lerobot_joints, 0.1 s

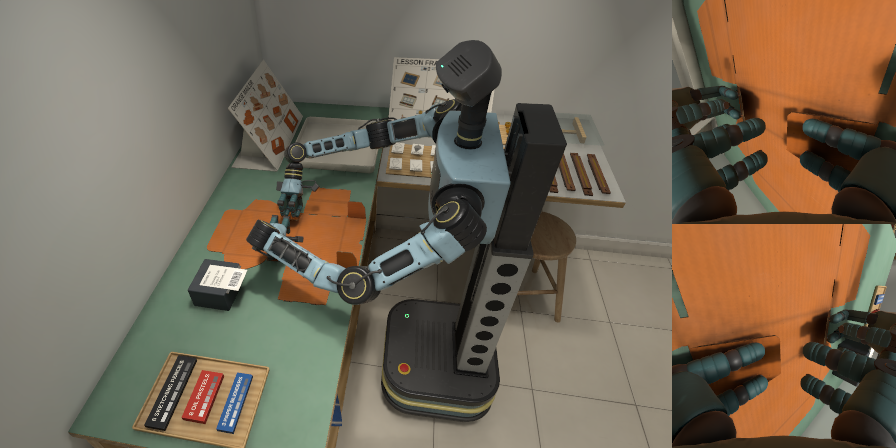R joints 56 26 -57 66 94 -71 -65, 568 -51 34, 0 68 -73, 0 73 68, 32, tips 19 -24 109, 19 24 109, -19 24 109, -19 -24 109. L joints 51 21 -45 66 83 -77 -65, 568 42 34, 0 -68 -73, 0 73 -68, 31, tips 19 24 109, 19 -24 109, -19 -24 109, -19 24 109. Torso joints 625. Base. Camera 212 992 1027, 14 -72 -68, -99 -16 -3
{"right_j1.pos": 56.2, "right_j2.pos": 26.2, "right_j3.pos": -56.7, "right_j4.pos": 66.3, "right_j5.pos": 94.4, "right_j6.pos": -70.8, "right_j7.pos": -65.4, "right_grip.pos": 29, "right_thumb_x.pos": 18.6, "right_thumb_y.pos": -24.2, "right_thumb_z.pos": 108.9, "right_index_x.pos": 18.6, "right_index_y.pos": 24.0, "right_index_z.pos": 109.0, "right_middle_x.pos": -18.6, "right_middle_y.pos": 24.0, "right_middle_z.pos": 109.1, "right_ring_x.pos": -18.6, "right_ring_y.pos": -24.1, "right_ring_z.pos": 108.9, "left_j1.pos": 50.7, "left_j2.pos": 20.7, "left_j3.pos": -44.8, "left_j4.pos": 65.9, "left_j5.pos": 83.4, "left_j6.pos": -76.8, "left_j7.pos": -64.9, "left_grip.pos": 28, "left_thumb_x.pos": 18.6, "left_thumb_y.pos": 23.8, "left_thumb_z.pos": 108.7, "left_index_x.pos": 18.6, "left_index_y.pos": -23.9, "left_index_z.pos": 109.3, "left_middle_x.pos": -18.6, "left_middle_y.pos": -23.8, "left_middle_z.pos": 108.8, "left_ring_x.pos": -18.6, "left_ring_y.pos": 23.6, "left_ring_z.pos": 108.8, "t1.pos": 625.0, "forward.pos": 0.0, "left.pos": 0.0, "turn_left.pos": 0.0}

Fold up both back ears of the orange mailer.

{"right_j1.pos": 54.5, "right_j2.pos": 26.0, "right_j3.pos": -55.8, "right_j4.pos": 65.2, "right_j5.pos": 95.4, "right_j6.pos": -69.4, "right_j7.pos": -68.0, "right_grip.pos": 30, "right_thumb_x.pos": 18.6, "right_thumb_y.pos": -25.6, "right_thumb_z.pos": 109.8, "right_index_x.pos": 18.6, "right_index_y.pos": 25.1, "right_index_z.pos": 109.8, "right_middle_x.pos": -18.6, "right_middle_y.pos": 24.0, "right_middle_z.pos": 109.0, "right_ring_x.pos": -18.6, "right_ring_y.pos": -24.7, "right_ring_z.pos": 108.9, "left_j1.pos": 50.0, "left_j2.pos": 20.9, "left_j3.pos": -45.4, "left_j4.pos": 64.3, "left_j5.pos": 85.8, "left_j6.pos": -74.9, "left_j7.pos": -67.5, "left_grip.pos": 29, "left_thumb_x.pos": 18.6, "left_thumb_y.pos": 24.4, "left_thumb_z.pos": 108.9, "left_index_x.pos": 18.6, "left_index_y.pos": -24.5, "left_index_z.pos": 109.2, "left_middle_x.pos": -18.6, "left_middle_y.pos": -24.1, "left_middle_z.pos": 108.7, "left_ring_x.pos": -18.6, "left_ring_y.pos": 23.9, "left_ring_z.pos": 108.8, "t1.pos": 623.8, "forward.pos": 0.0, "left.pos": 0.1, "turn_left.pos": 0.0}
